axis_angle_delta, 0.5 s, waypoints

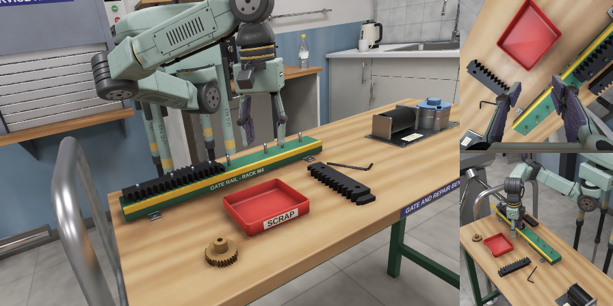R 690 -41 980, 0 0 -100, -77 -64 0, 56. Camera 1163 -330 1174, -85 37 -37, 45 88 -13

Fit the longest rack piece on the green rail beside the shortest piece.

position: 7.4 9.3 -1.4; rotation: 0.00 -0.01 1.00 35.6
